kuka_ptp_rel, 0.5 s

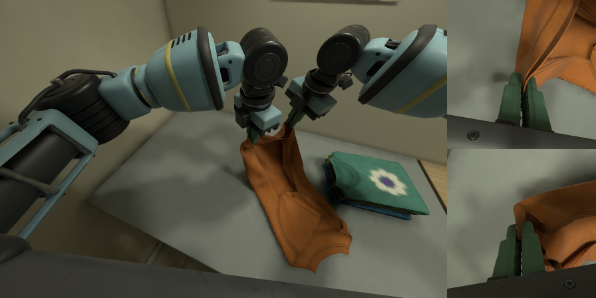R joints 127 35 -86 88 91 -87 -71, 597 -165 959, 16 11 -98, -80 -56 -20, 4. L joints 122 7 -78 86 86 -96 23, 511 -44 961, 9 -8 -99, -82 -57 -3, 5. Torso joints 357. Base. Head 6 49. Camera 209 7 1255, 66 7 -75, 10 -99 0

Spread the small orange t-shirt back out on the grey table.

R: PTP_REL {A1 -2.93, A2 -8.64, A3 -3.26, A4 -12.30, A5 -1.23, A6 2.07, A7 -2.06}
R: GRIP(2.8)
L: PTP_REL {A1 -4.65, A2 3.52, A3 -1.02, A4 -4.52, A5 -1.57, A6 3.87, A7 -10.01}
L: GRIP(0.0)
SET_torso({t1 3.6})
